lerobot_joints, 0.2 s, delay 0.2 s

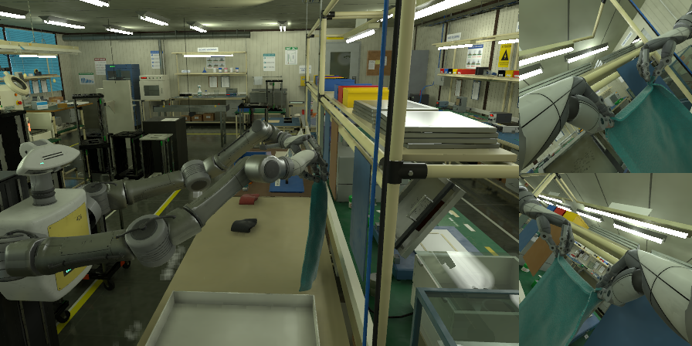R joints 95 23 -45 52 67 -34 9, 909 70 1221, 54 46 -70, 53 46 71, 0, tips 17 44 135, 28 59 136, 6 58 135, -11 51 131. L joints 86 44 -21 47 91 -55 -30, 911 263 1220, 55 -45 -71, -54 45 -71, 0, tips 17 -40 135, 25 -53 135, 7 -56 135, -11 -51 132. Torso joints 572. Base. Camera 817 -1100 1560, -7 96 -27, 100 7 -1
{"right_j1.pos": 95.0, "right_j2.pos": 23.2, "right_j3.pos": -44.8, "right_j4.pos": 51.8, "right_j5.pos": 66.6, "right_j6.pos": -34.1, "right_j7.pos": 8.8, "right_grip.pos": 0, "right_thumb_x.pos": 17.4, "right_thumb_y.pos": 43.7, "right_thumb_z.pos": 134.6, "right_index_x.pos": 27.8, "right_index_y.pos": 58.7, "right_index_z.pos": 136.4, "right_middle_x.pos": 5.6, "right_middle_y.pos": 57.5, "right_middle_z.pos": 135.5, "right_ring_x.pos": -11.3, "right_ring_y.pos": 51.3, "right_ring_z.pos": 131.2, "left_j1.pos": 86.1, "left_j2.pos": 43.8, "left_j3.pos": -21.1, "left_j4.pos": 47.1, "left_j5.pos": 90.6, "left_j6.pos": -54.6, "left_j7.pos": -29.8, "left_grip.pos": 0, "left_thumb_x.pos": 16.8, "left_thumb_y.pos": -40.5, "left_thumb_z.pos": 135.3, "left_index_x.pos": 25.4, "left_index_y.pos": -52.8, "left_index_z.pos": 135.3, "left_middle_x.pos": 6.8, "left_middle_y.pos": -56.0, "left_middle_z.pos": 135.4, "left_ring_x.pos": -11.3, "left_ring_y.pos": -51.1, "left_ring_z.pos": 131.6, "t1.pos": 572.3, "forward.pos": 0.0, "left.pos": 0.0, "turn_left.pos": 0.0}

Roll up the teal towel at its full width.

{"right_j1.pos": 88.4, "right_j2.pos": 29.0, "right_j3.pos": -46.8, "right_j4.pos": 71.5, "right_j5.pos": 54.3, "right_j6.pos": -40.1, "right_j7.pos": 25.8, "right_grip.pos": 0, "right_thumb_x.pos": 21.9, "right_thumb_y.pos": 78.4, "right_thumb_z.pos": 116.9, "right_index_x.pos": 20.2, "right_index_y.pos": 36.8, "right_index_z.pos": 126.1, "right_middle_x.pos": 6.3, "right_middle_y.pos": 46.8, "right_middle_z.pos": 129.8, "right_ring_x.pos": -11.3, "right_ring_y.pos": 51.4, "right_ring_z.pos": 131.0, "left_j1.pos": 75.2, "left_j2.pos": 51.4, "left_j3.pos": -23.5, "left_j4.pos": 70.5, "left_j5.pos": 87.4, "left_j6.pos": -52.8, "left_j7.pos": -14.0, "left_grip.pos": 0, "left_thumb_x.pos": 22.2, "left_thumb_y.pos": -78.4, "left_thumb_z.pos": 116.8, "left_index_x.pos": 19.2, "left_index_y.pos": -32.7, "left_index_z.pos": 125.5, "left_middle_x.pos": 5.9, "left_middle_y.pos": -44.7, "left_middle_z.pos": 129.4, "left_ring_x.pos": -11.3, "left_ring_y.pos": -51.1, "left_ring_z.pos": 131.6, "t1.pos": 572.5, "forward.pos": 0.1, "left.pos": -0.1, "turn_left.pos": 0.0}
